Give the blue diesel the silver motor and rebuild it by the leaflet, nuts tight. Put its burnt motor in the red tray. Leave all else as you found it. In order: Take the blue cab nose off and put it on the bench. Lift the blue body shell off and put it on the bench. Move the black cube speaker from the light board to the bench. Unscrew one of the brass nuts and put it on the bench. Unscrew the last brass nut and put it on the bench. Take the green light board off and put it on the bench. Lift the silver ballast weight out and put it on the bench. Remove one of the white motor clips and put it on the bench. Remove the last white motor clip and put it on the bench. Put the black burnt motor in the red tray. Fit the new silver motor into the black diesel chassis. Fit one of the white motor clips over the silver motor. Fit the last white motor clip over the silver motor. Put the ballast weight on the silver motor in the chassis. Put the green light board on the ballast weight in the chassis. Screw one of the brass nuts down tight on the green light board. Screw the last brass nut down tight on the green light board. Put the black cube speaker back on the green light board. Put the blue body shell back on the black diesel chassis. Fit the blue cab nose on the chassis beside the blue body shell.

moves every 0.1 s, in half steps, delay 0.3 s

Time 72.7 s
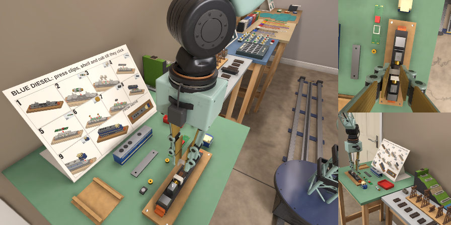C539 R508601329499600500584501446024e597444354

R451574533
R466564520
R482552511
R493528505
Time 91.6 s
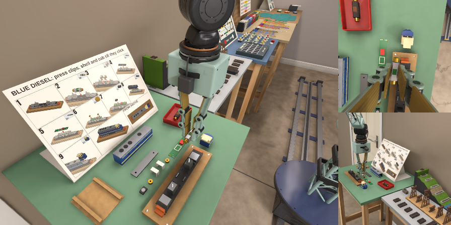C539 R515598349501600501582500442017e600434367

R478532433497496504500
R488538459
R495526485
R498508498
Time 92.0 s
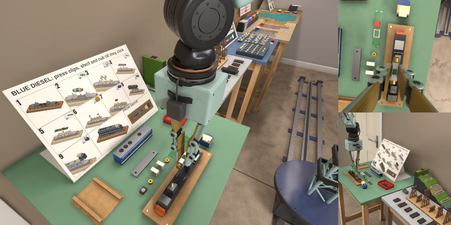C539 R509600330501600501583500445017e598443355

hold
hold
R502516500
R500530500
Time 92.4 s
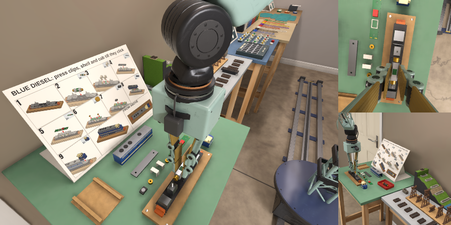C539 R507605324500600500584500445017e596448351

R500536500
R500526500
R500512500
R500506500
